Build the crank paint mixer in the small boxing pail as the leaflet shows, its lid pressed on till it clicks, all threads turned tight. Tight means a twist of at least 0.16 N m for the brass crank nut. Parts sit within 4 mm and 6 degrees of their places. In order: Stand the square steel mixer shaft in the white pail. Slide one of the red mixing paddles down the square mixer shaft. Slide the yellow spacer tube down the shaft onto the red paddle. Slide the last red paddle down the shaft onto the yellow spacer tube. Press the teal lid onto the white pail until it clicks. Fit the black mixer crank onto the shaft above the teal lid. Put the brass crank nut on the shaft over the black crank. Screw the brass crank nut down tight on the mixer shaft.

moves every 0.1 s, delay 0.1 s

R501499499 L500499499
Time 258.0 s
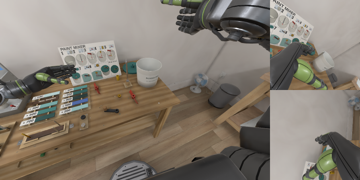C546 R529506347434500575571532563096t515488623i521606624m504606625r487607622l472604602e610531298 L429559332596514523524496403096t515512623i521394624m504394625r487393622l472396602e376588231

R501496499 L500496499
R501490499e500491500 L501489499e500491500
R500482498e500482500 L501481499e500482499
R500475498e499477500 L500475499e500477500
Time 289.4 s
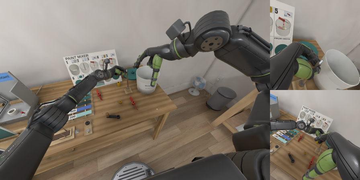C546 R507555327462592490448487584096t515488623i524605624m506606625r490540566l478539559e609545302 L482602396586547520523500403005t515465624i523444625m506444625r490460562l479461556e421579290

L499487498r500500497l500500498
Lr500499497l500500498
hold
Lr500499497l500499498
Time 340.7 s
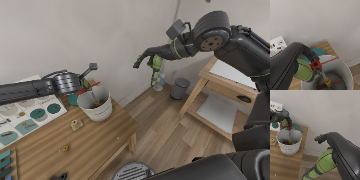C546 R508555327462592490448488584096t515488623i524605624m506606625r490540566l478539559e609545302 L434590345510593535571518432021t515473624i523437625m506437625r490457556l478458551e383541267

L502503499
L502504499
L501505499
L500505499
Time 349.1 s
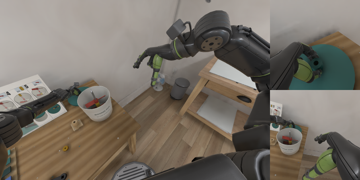C546 R508555327462592490448488584096t515488623i524605624m506606625r490540566l478539559e610545302 L384644381521592534565513425028t515473624i524430625m506431625r490460563l479461557e394574275

L500469498r500500497l501499498e491480498
L501474498t504464485i498521494m500518493r500500497l500499498e494483499
L501484498t504466486i499519494m501516494r500500497l500500498
Lt503468488i499518495m501515495l500500498
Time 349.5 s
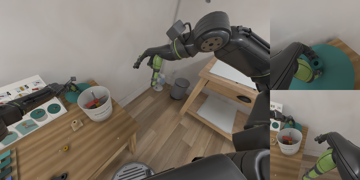C546 R508555327462592490448487584096t515488623i524605624m506606625r490540566l478539559e610545302 L384632381521592534565513425028t515474624i523431625m506432625r491460559l479460554e389566273

Lt503470489i498517495m500514495r500499498l500499498
Lt503473490i498515496m499513495l500499498
Lt503475491i498514496
Lt503476492m500512496r499499499l500499499
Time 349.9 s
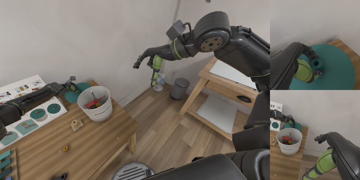C546 R508555327462592490448488584096t515488623i524605624m506606625r490540566l478539559e610545302 L384632380521592534565513425028t515474624i524431625m506432625r491459558l479459552e389566273

hold
L501498498t503474492r499499499l500499499
hold
hold
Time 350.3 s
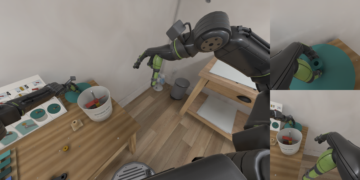C546 R508555327462592490448488584096t515488623i524605624m506606625r490540566l478539559e610545302 L385632380521592534565513425028t515475624i524431625m507432625r490458556l478458551e389566273

Lt503473491r500498499
hold
L500490498500501500500
L500477499500503500500t503472490m499513495
L500463499500505500500
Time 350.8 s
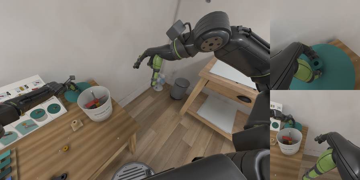C546 R508555327462592490448488584096t515488623i524605624m506606625r490540566l478539559e610545302 L384628380522592533563513424028t515474624i524431625m507432625r490457556l478458551e388564272

L500454499499507500500
L500449499499508500500
L500448499499508500500
Re499500501 L501448498500508500500i498515496e497479497
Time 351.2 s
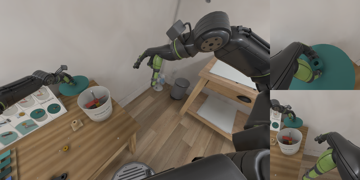C546 R508555327462592490448487584096t515488623i524605624m506606625r490540566l478539559e610545302 L384607380525592529554512417028t515474624i524431625m506432625r490457556l478458551e384555270

L501449496500509500500e497480496
L504452489499509500500e495482492
L508458478499510500500e489484483
L512469466499511500500
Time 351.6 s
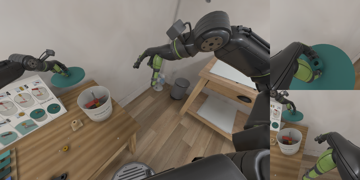C546 R508555327462592490448488584096t515488623i524605624m506606625r490540566l478539559e609545302 L386586375529593524542511410028t515474624i524431625m506432625r490457556l478458551e381545264

L515478458499510500500
L517492454499509500500
L518497453499508499500
L518499454499508499500
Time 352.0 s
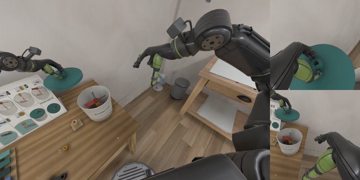C546 R508554327462592490448487584096t515488623i524605624m506606625r490540566l478539559e609545302 L393581359532593520530510405028t515474624i524431625m506432625r490457556l478458551e374544253

L517499455499508500500e488501465
L515501461499507500500e492499472
L511504473499505500500
L507505484
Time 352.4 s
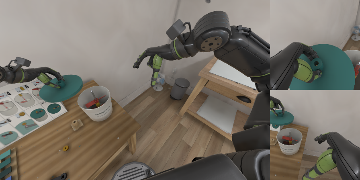C546 R508555327462592490448488584096t515488623i524605624m506606625r490540566l478539559e610545302 L400582341533593516520509402028t515474624i524431625m506432625r490457556l478458551e369545237

hold
hold
hold
hold
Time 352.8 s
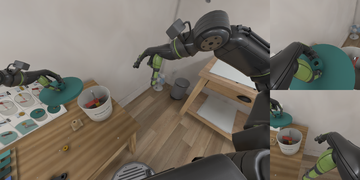C546 R508555328462592490448488584096t515488623i524605624m506606625r490540566l478539559e609545302 L401583339534593515519509402028t515474624i524431625m506432625r490457556l478458551e368545234

L514499501
L530500503
L542501506
L547501507501500500500
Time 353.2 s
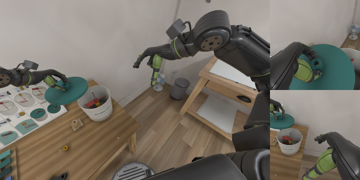C546 R508555327462592490448488584096t515488623i524605624m506606625r490540566l478539559e610545302 L409584340534593515519509402028t515474624i524431625m506432625r490457556l478458551e369545237

L549500507
L547501507e511493529
L539503505500501499500
L528506503
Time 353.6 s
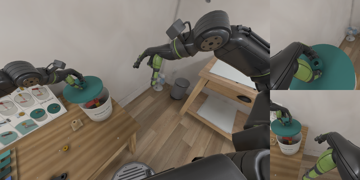C546 R508555327462592490448487584096t515488623i524605624m506606625r490540566l478539559e609545302 L429585344534593515519509402028t515474624i524431625m506432625r490457556l478458551e372543248

L514511501
L504515499
L500516498
L499514498t504472490
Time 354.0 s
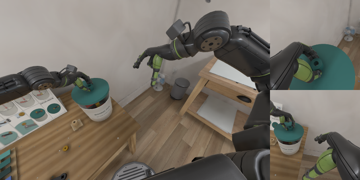C546 R508555327462592490448488584096t515488623i524605624m506606625r490540566l478539559e609545302 L435592345534593515518509402028t515474624i524431625m506432625r490457556l478458551e374546253

L500508499
hold
hold
hold
hold
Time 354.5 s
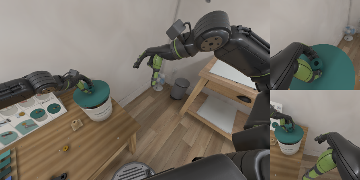C546 R508555327462592490448488584096t515488623i524605624m506606625r490540566l478539559e609545302 L435594345534593515518509402028t515474624i524431625m506432625r490457556l478458551e374547254

L499498499
hold
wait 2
L500500499
L500502499
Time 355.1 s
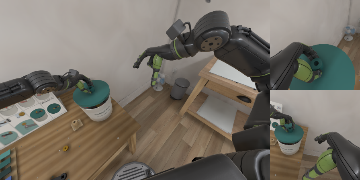C546 R508555327462592490448488584096t515488623i524605624m506606625r490540566l478539559e609545302 L435594345534593515518509402028t515474624i524431625m506432625r490457556l478458551e374547254

L500504499
L500505499
L500505498
L500504498
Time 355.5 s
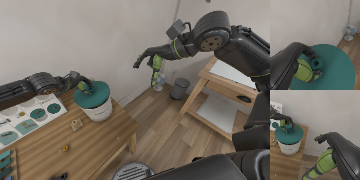C546 R508555327462592490448488584096t515488623i524605624m506606625r490540566l478539559e609545302 L434596345534593515518509402028t515474624i524431625m506432625r490457556l478458551e374548254

L500504499
L500504499
L500504499
L500504499
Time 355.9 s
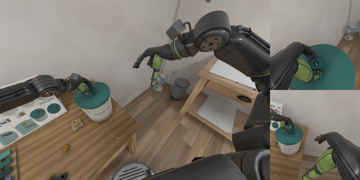C546 R508555327462592490448488584096t515488623i524605624m506606625r490540566l478539559e609545302 L434599345534593515518509402028t515474624i524431625m506432625r490457556l478458551e374549254

L500505499
L501505498
L501504498
L500504499
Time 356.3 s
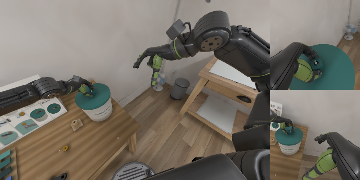C546 R508555327462592490448488584096t515488623i524605624m506606625r490540566l478539559e609545302 L434601345534593515518509402028t515474624i524431625m506432625r490457556l478458551e374550254

L500504499e502499503
L500504499
L500504499
L500505499
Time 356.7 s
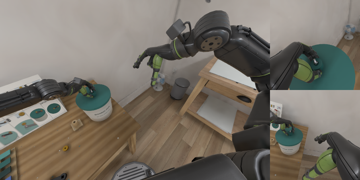C546 R508555327462592490448488584096t515488623i524605624m506606625r490540566l478539559e609545302 L434604345534593515518509402028t515474624i524431625m506432625r490457556l478458551e374551254

L500504499
L501504498
L500505498
L500498499i497516496
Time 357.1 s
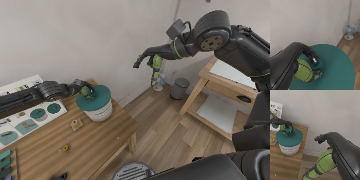C546 R508555327462592490448487584096t515488623i524605624m506606625r490540566l478539559e609545302 L434605345535592516518510402028t516474624i524431625m506432625r490457556l478458551e374552255

L500498499
hold
hold
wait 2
L500502498
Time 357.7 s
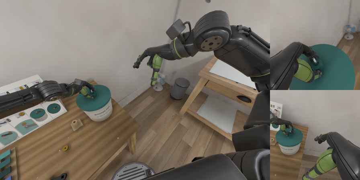C546 R508555327462592490448488584096t515488623i524605624m506606625r490540566l478539559e609545302 L434605345534593515518509402028t515474624i523431625m506432625r490457556l478458551e374552254

L500506499
L500508499
L500510498t502472490m500511496
L500511498t502471489m500512496
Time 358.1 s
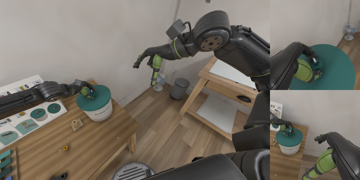C546 R508555328462592490448487584096t515488623i524605624m506606625r490540566l478539559e609545303 L434605346535592517518511402028t516474624i523431625m506432624r490457556l478458551e374552255

L500512499i499517495
Lt502470489m500513496
L500512498t503468488m499514495
Lt502467487m499515494
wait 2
L500515498
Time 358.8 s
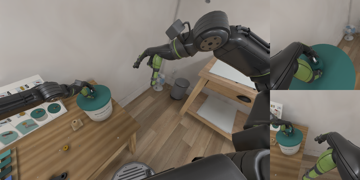C546 R508555328462592490448487584096t515488623i524605624m506606625r490540566l478539559e609546303 L434606346535592517518511402027t516474624i524431625m506432624r490457556l478458551e374553255

L500518498
hold
Lt502466487i497518495
Lt502465486m499516494
Li497519494
L501516499
L501511499
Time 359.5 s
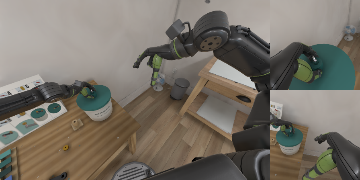C546 R507555328462592490448487584096t515488623i524605624m506606625r490540566l478539559e609546303 L434606346535592517518511402027t516474624i524430625m505432624r490457556l478458551e374553255

L500506499498499501500
L500501499
L501497499t502473491i498514496m500513496
L501497499t501490498i500505499m500504499
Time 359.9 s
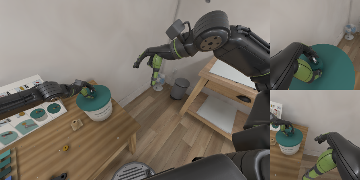C546 R508555328462592490448488584096t515488623i524605624m506606625r490540566l478539559e609545302 L434605345534593516519509402028t515474624i523431625m505432624r490457556l478458551e374552254

Lt501501500i500499500m500499500
Lt501502500i500496500m500497500
Lt501504500i500495500m500495500
Lt500510500i500490500m500490500r500502504l500502504
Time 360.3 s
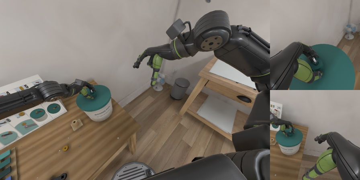C546 R508555327462592490448488584096t515488623i524605624m506606625r490540566l478539559e609545302 L435605345534593516519510402034t516477624i523427625m505429625r490457556l478458551e374552254

L500498499i500494500m501491500l500501503
Lt499506500i500497500m501496500r500502507l501502506
Lt499501500r500500504l500500503
Lr500500504l500500503
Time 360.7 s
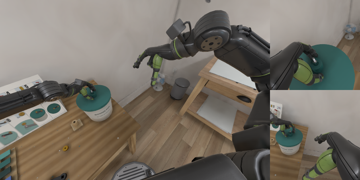C546 R508555327462592490448487584096t515488623i524605624m506606625r490540566l478539559e609545302 L434605345534593516519510402049t515485624i523421625m506422625r490459562l478460556e374552254

L500497499r500500502l500500502
L500486499m500500501r500500502
L500474499r500500502e500485499
L500465499l500500501
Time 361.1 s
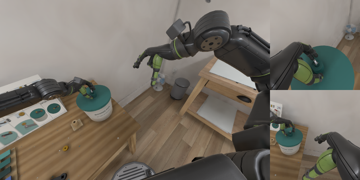C546 R508555327462592490448488584096t515488623i524605624m506606625r490540566l478539559e609545302 L434599345534593516519510402048t515485624i524421625m506422625r490459565l478460558e374549254

L501463498r500501501
L501469499
L500478499l501501501
L500488499
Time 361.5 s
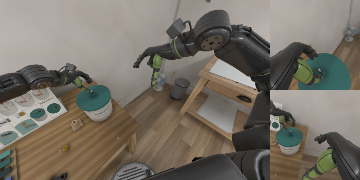C546 R508555327462592490448487584096t515488623i524605624m506606625r490540566l478539559e609545302 L434586345534593516519510402048t515485624i524421625m506422626r490460566l478460559e374543253

L500495499
hold
hold
hold
B500501506
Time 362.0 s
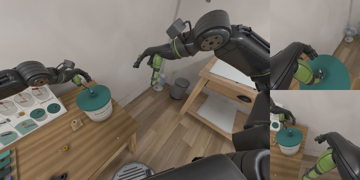C546 R508555327462592490448488584096t515488623i524605624m506606625r490540566l478539559e609545302 L434585345534593516519510402048t515485624i524421625m506422626r490460566l479461560e374543253

B500501516
B500502528
B500503538
B500505548
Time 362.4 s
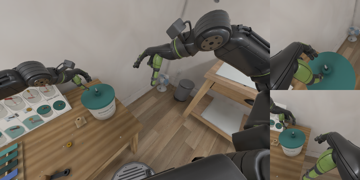C546 R508555327462592490448487584096t515488623i524605624m506606625r490540566l478539559e610545300 L434585345534593516519510402048t515485624i524421625m506422626r490460566l479461560e375543255

B499506557
B499506564
L499499498 B499506569
B500506573
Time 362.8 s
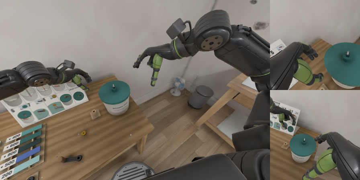C546 R508555327462592490448488584096t515488623i524605624m506606625r490540566l478539559e609545302 L434585345534593516519509402048t515485624i524421625m506422626r490460566l479461560e374543253

B499507576
B499507577
B499507576
B500506573
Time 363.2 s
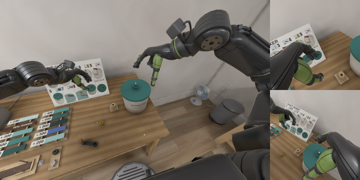C546 R508555327462592490448488584096t515488623i524605624m506606625r490540566l478539559e612545299 L434585345534593516519509402048t515485624i524421625m506422626r490460566l479461560e376543257

B500506569
B499506563
B499505555
B500504546
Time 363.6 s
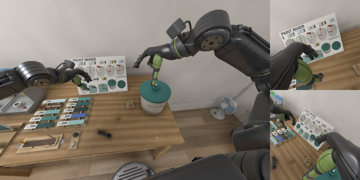C546 R508555327462592490448488584096t515488623i524605624m506606625r490540566l478539559e611545300 L435585345534593516519509402048t515485624i524421625m506422626r490460566l479461560e375543256

B500503536
B500502526
B500501515
hold
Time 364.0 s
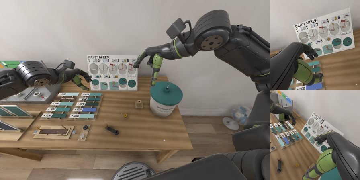C546 R508555327462592490448488584096t515488623i524605624m506606625r490540566l478539559e610545302 L435585345534593516519510402048t515485624i524421625m506422626r490460566l479461560e375543253

hold
L510509497500507502500 B500500500
L520520496499515504500m500499500
L527529495499521506500
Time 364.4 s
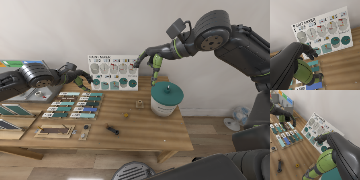C546 R508555327462592490448487584096t515488623i524605624m506606625r490540566l478539559e609545302 L439590344533594511508509401048t515485624i524421625m506422626r490460566l479461560e375544256

L531532495500524507500
L533534494502525508500
L534534493505525508500t500501500e513511521
L533533493506525507500e513512519
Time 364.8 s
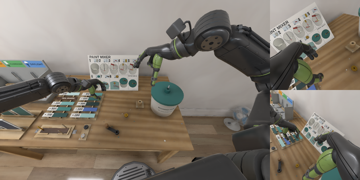C546 R508555327462592490448488584096t515488623i524605624m506606625r490540566l478539559e609545302 L451604342525597503474509404049t515485624i524421625m506421626r490460566l479461560e379548262

L533533492506525507500e515512520
L533535491507524507500e518512522
L533533493507524508500i500499500e521513523
L533535493504525508500e526514526
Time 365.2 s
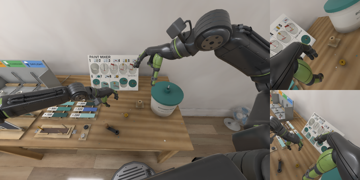C546 R508555327462592490448488584096t515488623i524605624m506606625r490540566l478539559e609545302 L467621339513599504435512425049t515486624i524421625m506421626r490460566l479461560e388555274

L533534493502525508500
L532534493500524508500
L530530493499523507500
L521527495499516505500
